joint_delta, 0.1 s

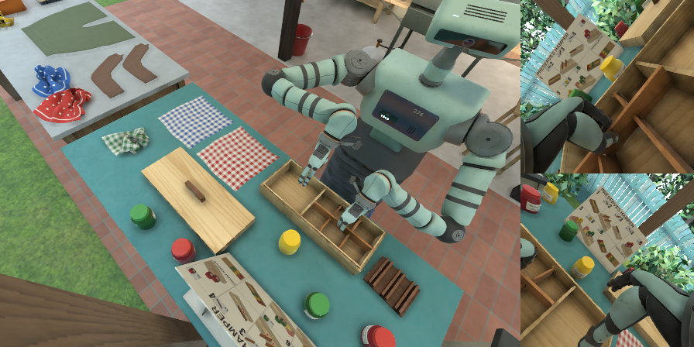R joints 78 54 -57 130 93 -121 127, 456 -104 980, 0 0 -100, 100 0 0, 81, tips 13 -10 103, 18 89 104, 3 90 105. L joints 44 28 -48 120 51 -123 105, 459 70 840, 7 4 -100, -100 2 -7, 0, tips 12 -31 103, 18 -43 105, 3 -43 105. Torso joints 218. Base. Camera 934 40 1646, -44 -33 -83, -68 73 7

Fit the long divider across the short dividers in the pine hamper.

R500501500500500500499500 L500500498498497503499501t505468482i498521488m502514491 B500500500
